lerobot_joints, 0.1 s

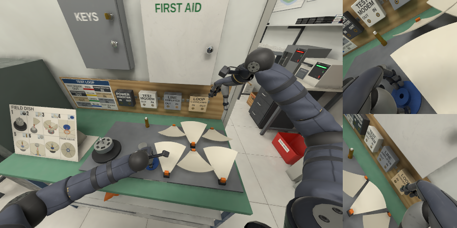R joints 65 68 -31 110 -109 95 -150, 512 -372 1190, 0 0 -100, 100 0 0, 96, tips 15 -12 123, 21 106 124, 4 106 125, -13 107 122, -28 104 102. L joints 56 21 -83 106 -158 81 -99, 491 -20 882, 0 -8 -100, -100 9 -1, 43, tips 15 -18 124, 24 -77 125, 7 -76 125, -10 -40 66, -21 -39 60. Torso joints 744. Base. Camera 133 -26 1469, 76 -24 -61, -30 -95 0
{"right_j1.pos": 64.5, "right_j2.pos": 67.6, "right_j3.pos": -31.0, "right_j4.pos": 110.1, "right_j5.pos": -109.2, "right_j6.pos": 95.3, "right_j7.pos": -149.7, "right_grip.pos": 100, "right_thumb_x.pos": 14.9, "right_thumb_y.pos": -12.0, "right_thumb_z.pos": 123.1, "right_index_x.pos": 21.1, "right_index_y.pos": 105.6, "right_index_z.pos": 124.2, "right_middle_x.pos": 3.9, "right_middle_y.pos": 106.3, "right_middle_z.pos": 125.3, "right_ring_x.pos": -12.5, "right_ring_y.pos": 106.7, "right_ring_z.pos": 121.6, "right_little_x.pos": -28.2, "right_little_y.pos": 104.4, "right_little_z.pos": 102.2, "left_j1.pos": 55.8, "left_j2.pos": 21.1, "left_j3.pos": -83.1, "left_j4.pos": 106.5, "left_j5.pos": -157.9, "left_j6.pos": 81.1, "left_j7.pos": -98.9, "left_grip.pos": 45, "left_thumb_x.pos": 15.2, "left_thumb_y.pos": -18.1, "left_thumb_z.pos": 124.2, "left_index_x.pos": 23.5, "left_index_y.pos": -76.5, "left_index_z.pos": 125.3, "left_middle_x.pos": 6.6, "left_middle_y.pos": -76.4, "left_middle_z.pos": 124.8, "left_ring_x.pos": -9.9, "left_ring_y.pos": -40.1, "left_ring_z.pos": 66.4, "left_little_x.pos": -20.9, "left_little_y.pos": -39.2, "left_little_z.pos": 59.6, "t1.pos": 743.9, "forward.pos": 0.0, "left.pos": 0.0, "turn_left.pos": 0.0}

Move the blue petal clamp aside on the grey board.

{"right_j1.pos": 64.5, "right_j2.pos": 67.6, "right_j3.pos": -31.0, "right_j4.pos": 110.0, "right_j5.pos": -109.2, "right_j6.pos": 95.3, "right_j7.pos": -149.8, "right_grip.pos": 100, "right_thumb_x.pos": 14.9, "right_thumb_y.pos": -12.0, "right_thumb_z.pos": 123.1, "right_index_x.pos": 21.1, "right_index_y.pos": 105.6, "right_index_z.pos": 124.3, "right_middle_x.pos": 3.9, "right_middle_y.pos": 106.3, "right_middle_z.pos": 125.3, "right_ring_x.pos": -12.6, "right_ring_y.pos": 106.7, "right_ring_z.pos": 121.6, "right_little_x.pos": -28.2, "right_little_y.pos": 104.3, "right_little_z.pos": 102.2, "left_j1.pos": 55.8, "left_j2.pos": 21.1, "left_j3.pos": -83.1, "left_j4.pos": 106.3, "left_j5.pos": -157.8, "left_j6.pos": 81.0, "left_j7.pos": -99.0, "left_grip.pos": 37, "left_thumb_x.pos": 15.3, "left_thumb_y.pos": -22.7, "left_thumb_z.pos": 124.2, "left_index_x.pos": 23.5, "left_index_y.pos": -72.1, "left_index_z.pos": 125.3, "left_middle_x.pos": 6.2, "left_middle_y.pos": -72.1, "left_middle_z.pos": 125.1, "left_ring_x.pos": -9.9, "left_ring_y.pos": -40.2, "left_ring_z.pos": 66.8, "left_little_x.pos": -21.0, "left_little_y.pos": -39.2, "left_little_z.pos": 59.1, "t1.pos": 743.7, "forward.pos": 0.0, "left.pos": 0.0, "turn_left.pos": 0.0}
